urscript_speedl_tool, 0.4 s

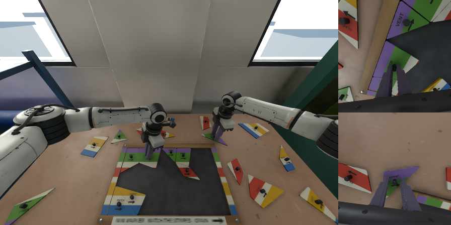R 269 542 400, 0 100 0, 13 0 -99, 31. L -105 533 277, -23 96 -14, 51 0 -86, 12. Base. Head 0 42. Camera 564, 0 67 74, 100 0 0

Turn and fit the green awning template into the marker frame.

speedl(in_tool([0.000, 0.000, 0.000, 0.00, 0.00, 0.00]), a=5) # right
rq_move(254) # right
speedl(in_tool([0.000, 0.000, 0.000, 0.00, 0.00, 0.00]), a=5) # left
rq_move(194) # left
set_base([0.000, 0.000, 0.000])
set_head([0.00, 0.00])
